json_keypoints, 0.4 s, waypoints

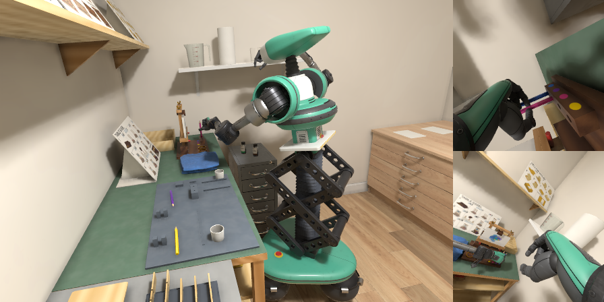R 363 -223 1244, 45 22 -86, 78 37 50, 9, tips 15 29 125, 15 64 126, 7 43 74, -10 40 66, -22 39 60. L 739 -66 865, 93 20 -31, -21 98 -2, 0, tips 18 -35 106, 19 -54 108, 7 -44 67, -9 -41 60, -20 -38 54. Base. Camera -416 1211 1315, 56 -75 -34, -82 -57 -8
{"right": {"points": [309.3, -249.3, 1347.8, 352.0, -228.2, 1236.7, 374.7, -217.5, 1251.2], "thumb": [15.0, 29.5, 124.5], "index": [15.4, 63.8, 125.5], "middle": [6.7, 43.1, 74.1], "ring": [-9.7, 40.2, 65.8], "little": [-21.6, 39.2, 59.6]}, "left": {"points": [628.0, -89.9, 903.2, 737.3, -56.7, 865.3, 741.6, -76.2, 865.6], "thumb": [17.7, -34.9, 106.2], "index": [18.8, -54.3, 108.0], "middle": [6.7, -44.2, 66.6], "ring": [-9.5, -41.3, 59.9], "little": [-20.2, -38.1, 54.2]}, "base": [0.0, 0.0, 0.000]}

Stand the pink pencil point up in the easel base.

{"right": {"points": [309.0, -249.2, 1348.0, 351.7, -228.0, 1237.0, 374.4, -217.3, 1251.5], "thumb": [14.9, 29.3, 124.5], "index": [15.1, 64.0, 125.8], "middle": [6.5, 43.9, 73.7], "ring": [-9.6, 40.0, 65.8], "little": [-21.3, 38.5, 59.6]}, "left": {"points": [627.9, -89.3, 929.7, 737.3, -55.4, 892.4, 741.7, -75.4, 892.6], "thumb": [17.9, -36.9, 104.8], "index": [19.5, -51.5, 105.8], "middle": [6.7, -44.3, 66.6], "ring": [-9.6, -40.9, 59.8], "little": [-19.7, -38.0, 54.2]}, "base": [-0.3, 0.0, -0.001]}
